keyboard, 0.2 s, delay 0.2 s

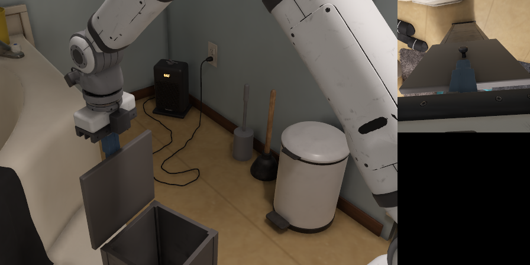R -168 501 662, 1 100 0, 57 0 82, 0. Camera 1251, 0 56 83, 100 0 0

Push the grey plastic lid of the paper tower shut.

> d30 f13 s21
